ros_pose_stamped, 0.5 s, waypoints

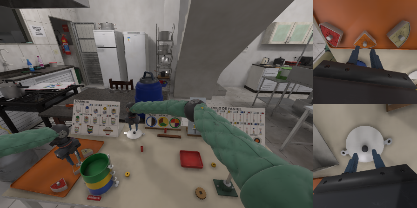R 973 -5 61, 0 0 -100, -31 -95 0, 42. L 725 352 83, -8 -12 -99, 83 -56 0, 32. Base. Camera 156 -16 710, 87 -20 -46, -22 -98 1
right_pose: {position: {x: 0.9726, y: -0.0050, z: 0.0610}, orientation: {x: 0.988, y: -0.157, z: -0.001, w: 0.002}}
right_gripper: {position: 0.0416}
left_pose: {position: {x: 0.7249, y: 0.3520, z: 0.0825}, orientation: {x: 0.881, y: 0.468, z: -0.063, w: 0.034}}
left_gripper: {position: 0.0320}
base: {forward: 0.0000, left: 0.0000, turn_left: 0.000}

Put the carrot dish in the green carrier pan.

right_pose: {position: {x: 0.9728, y: -0.0049, z: 0.0615}, orientation: {x: 0.988, y: -0.157, z: -0.001, w: 0.002}}
left_pose: {position: {x: 0.7239, y: 0.3533, z: 0.0502}, orientation: {x: 0.881, y: 0.468, z: -0.063, w: 0.034}}
